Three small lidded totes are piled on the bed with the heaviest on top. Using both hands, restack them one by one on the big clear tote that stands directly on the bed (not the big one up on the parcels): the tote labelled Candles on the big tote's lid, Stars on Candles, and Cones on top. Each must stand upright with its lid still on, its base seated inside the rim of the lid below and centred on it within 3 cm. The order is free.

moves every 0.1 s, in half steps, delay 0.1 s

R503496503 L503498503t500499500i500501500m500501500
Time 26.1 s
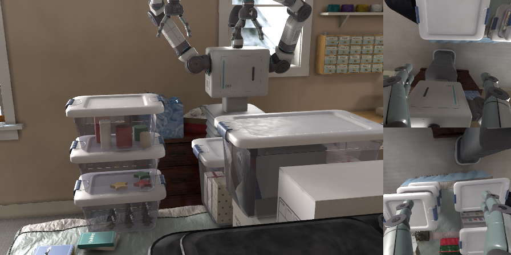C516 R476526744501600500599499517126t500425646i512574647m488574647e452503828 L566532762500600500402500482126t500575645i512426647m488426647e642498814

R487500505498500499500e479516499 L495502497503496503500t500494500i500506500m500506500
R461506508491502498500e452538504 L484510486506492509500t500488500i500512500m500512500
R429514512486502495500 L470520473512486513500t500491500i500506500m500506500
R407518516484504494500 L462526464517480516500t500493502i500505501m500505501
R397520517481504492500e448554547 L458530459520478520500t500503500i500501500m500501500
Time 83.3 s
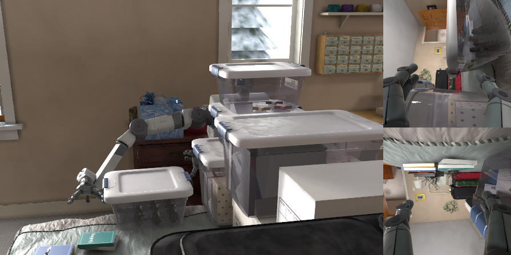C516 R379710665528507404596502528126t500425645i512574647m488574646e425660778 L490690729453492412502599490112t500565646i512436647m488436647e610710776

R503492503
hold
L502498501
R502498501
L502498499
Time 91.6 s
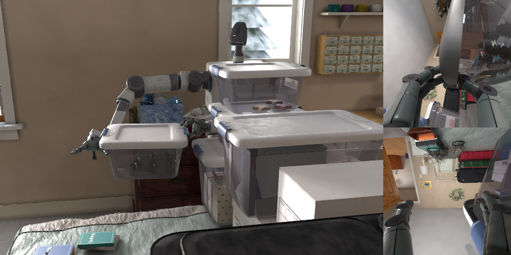C516 R382652680514500401599501514126t500425646i512574647m488573647e419598805 L487637728436481426488598486012t500517643i512487646m488487646e618650784

R507448502e502472501 L500450500e491440506
R507446502e502472501 L501450502e491440504
R505448505e502472501 L499452502e491442504
R505450505e502474501 L499454502502500499500e491444504
R505456505e504478499 L498458501e489446507
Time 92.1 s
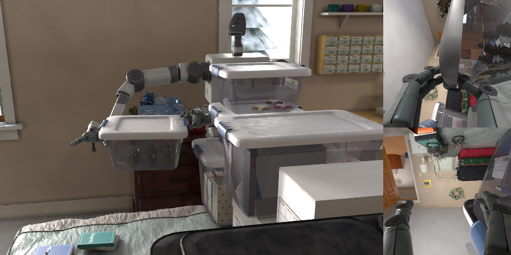C516 R382642680514500401599501514126t500425646i512574647m488574647e419589806 L487626728436481426488598486012t500517643i512487646m488487646e618636786

R507466504e506486498 L498466501e489450507
R507476502501500498500 L501480502e491466504
hold
L500494500
hold
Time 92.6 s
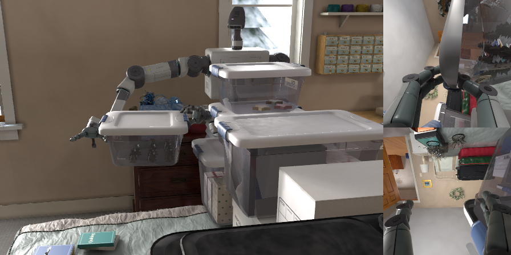C516 R382639679514501401599501514126t500425646i512574647m488574646e420586806 L487623728436482425487598487012t500517643i512487646m488487646e618629788

hold
hold
hold
Lt500481492i500522489
hold
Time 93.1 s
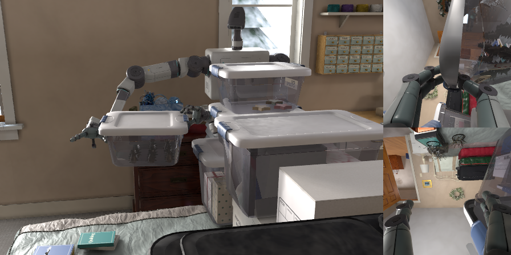C516 R382639679514501401599501514126t500425646i512574647m488574646e420586806 L487623728436482425487598487012t500517643i512487646m488487646e618629787

hold
R507478504499496498500 L498480507
R513460501499494498500m500512495 L499464511498498499500
R517440495498492499500 L498444517498494499500
R523422494497490497500m500512494 L500428523498492499500
R527406493499488496500 L499412529498490499500e478492495
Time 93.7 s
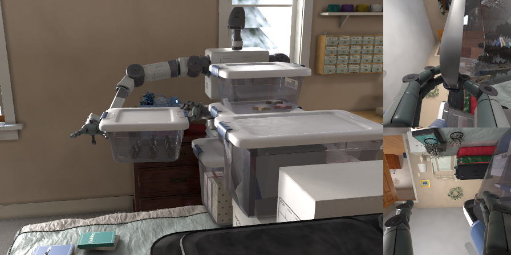C516 R384631678518500402598501518126t500425646i512574647m488574647e419582807 L487615730439482423488598486012t500517643i512487646m488488646e617630788

R530392494499488498500 L504398530498490499500e475486492
R532382498499488498500 L506386531498490499500e473482491
R533378502499488498500 L510382530499492498500e470478489
R535374507499490496500m500512494 L514378531499492498500e472474487
R537372513 L518378530e473470484
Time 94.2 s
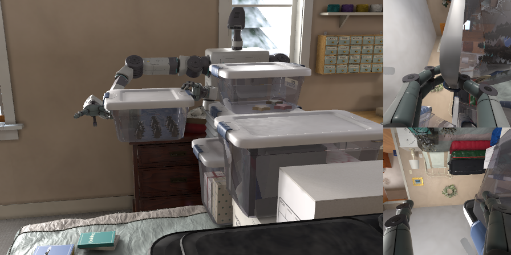C516 R391605676526501403597501526126t500425646i512574647m488575646e417569814 L489588737445482418490598485012t500517643i512487646m488488646e612627786

R536372520e502434532 L522380527498498499500e479466483
R535372524498496499500 L525378524e480464478
R535374530 L529380523e482462478
R534374535499500498500m500511494 L533382522497502497500e486460477
R533374541499502498500 L535380522497506497500e490456478
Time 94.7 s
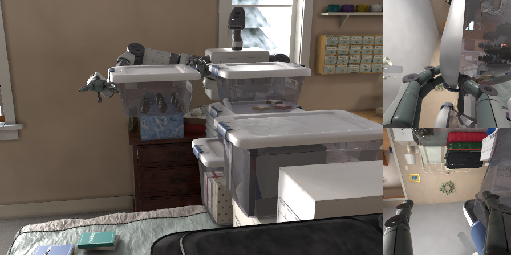C516 R398577681527501404596501527126t500425646i512574647m488574646e419552825 L496560743446482418491598484012t500517643i512487646m488488646e609619781

R532376545499504498500 L539382521498508499500e503436464
R531378548499506496500 L540384520498508499500e517416454
R532382550499506496500 L540388519498508499500e527400452
R530382552499506498500m500511495 L540388519498508499500e525404460
R529382556499506498500 L542388518498510499500e532398465
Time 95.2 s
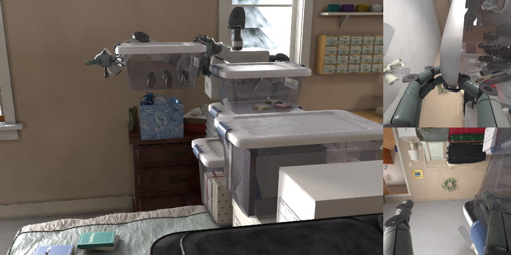C516 R404549692520501402598501520126t500425646i512574647m488574646e425538840 L505533747441481422490598484012t500517643i512487646m488488646e614600772

R534384559498508499500 L546392517499512498500e533416475
R538388560498510499500m500511495 L554394515499512498500e531434484
R553396561499512498500 L568404509498514499500e539458490
R569412558499514498500 L585418501498516499500e558476493
R590436545499510498500m500510496 L602442496498514499500e574494497
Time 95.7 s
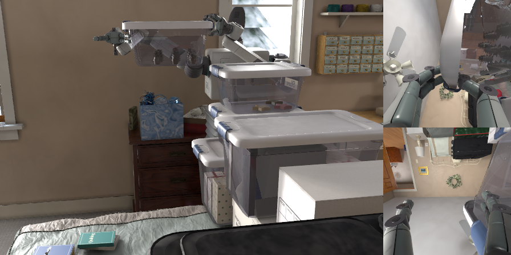C516 R413526705510501400600501510126t500425646i512574647m488575646e434529857 L520510749433481429489598485012t500517643i512487646m488488646e625586768

R608462526499506496500 L611466498e579508502
R615484503499500496500 L611486498e572524508
R619490488499496498500 L608494495500498500500e563532512
R616492476499494498500m500509496 L603496490499496498500e560530515
R619492471m500508496 L605498483499496498500e567528520
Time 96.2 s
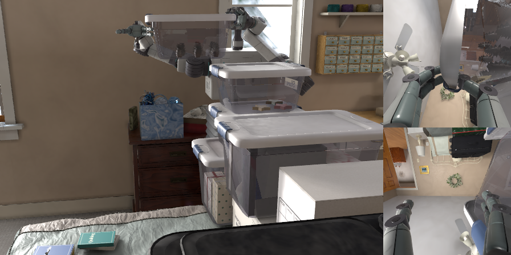C516 R440522705508501400600501508126t500425646i512574647m488576647e423551854 L547506748431481430488598485012t500517643i512487646m488488646e643592770

R622488468498494499500 L608494478
R619488465498494499500m500508496 L607494474498496499500
R616488461497494497500 L604494477498496499500
R614490460499492496500 L598496479499494498500
R610490463499490496500 L593496486499494498500
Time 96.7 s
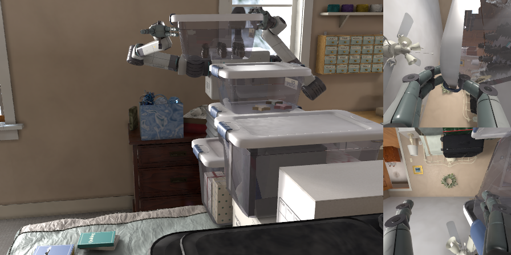C516 R466522695512500401599501512126t500425645i512574647m488575647e417559834 L572506742434481428489598484012t500517643i512488646m488488646e658598776

R609490467499490498500m500508495 L592496495499492498500
R612488469498490499500 L589494502498490499500
R607488468497490497500e546586343 L583494503498490499500
R597490467497490497500e554560372 L574496499499492498500
R590488466499490496500e560542387 L567496497499492498500
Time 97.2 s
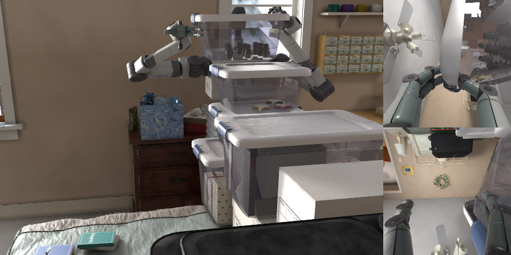C516 R494522684520501402598501520126t500425645i512574647m488574646e424579792 L596506739440481422490598484012t500517643i512488646m488488646e674602785

R582490466499490498500m500508497 L559496495498492499500
R574494466499490498500 L552502493499492498500
R563500471497492497500 L543506491499494498500
R556506475499492496500 L537510490499494498500
R543512483m500507497 L525516493
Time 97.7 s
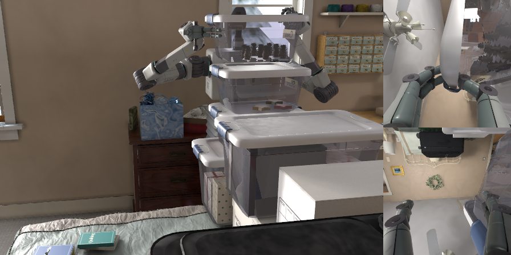C516 R511524674527501404596501527126t500425645i512574647m488575646e437585774 L609508736446481418491598483012t500517643i512488646m488488646e680606791

R527518491499496498500 L514524498499498498500
R515524500 L506528500
R505526505 L501528504
R502524508 L497522505
R498520507 L497512503
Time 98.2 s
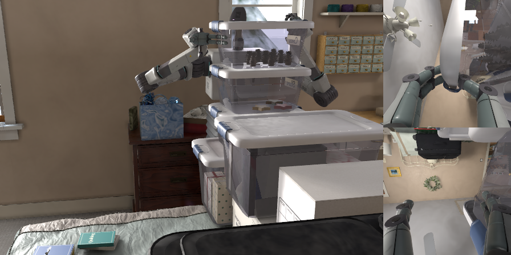C516 R515531672528501404596501528126t500425645i512574647m488574646e437588774 L611515736447481417491598483012t500517643i512488646m488488646e681612796

R497514505
R499510502 L498500501
Rm500505498 L498500501499500498500
Rm500503499
hold
